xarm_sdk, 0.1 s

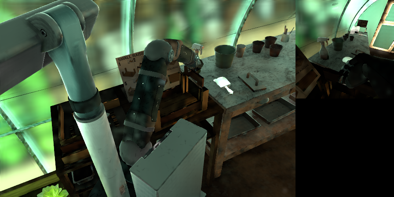R 255 -665 215, 52 -18 -83, -42 -90 -7, 7, tips 15 37 124, 24 58 126, 7 60 125. Base. Camera -337 301 908, 56 -55 -62, -75 -66 -10
arm.set_servo_cartesian([254.8, -664.9, 214.8, -175.1, -33.2, -27.8])
arm.set_gripper_position(61)
arm.move_thumb(15.1, 37.0, 124.2)
arm.move_index(23.8, 57.7, 125.5)
arm.move_middle(6.6, 60.0, 124.7)
base.move(0.0, 0.0, 0.0)

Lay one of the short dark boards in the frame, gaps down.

arm.set_servo_cartesian([255.8, -664.9, 204.6, -175.3, -33.3, -27.7])
arm.set_gripper_position(0)
arm.move_thumb(18.5, 54.4, 117.9)
arm.move_index(21.4, 46.0, 120.8)
arm.move_middle(6.0, 52.6, 121.2)
